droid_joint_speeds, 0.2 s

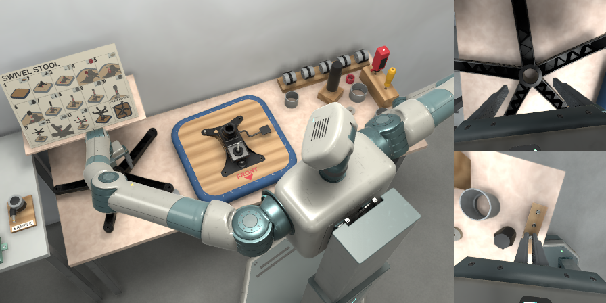R joints 55 95 -117 123 -132 39 -32, 207 -541 30, 0 0 -100, -98 20 0, 9. L joints 84 38 -118 59 103 -60 19, 712 418 92, 0 0 -100, 1 -100 0, 122. Torso joints 753. Base. Camera -286 512 1784, 42 -26 -87, -58 -82 -4

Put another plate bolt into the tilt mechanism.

[0.01, 0.04, 0.03, 0.03, 0.03, 0.03, -0.04, 1.00, 0.00, 0.00, 0.00, 0.00, 0.00, 0.00, 0.00, 0.05, 0.000, 0.000, 0.000, 0.00]
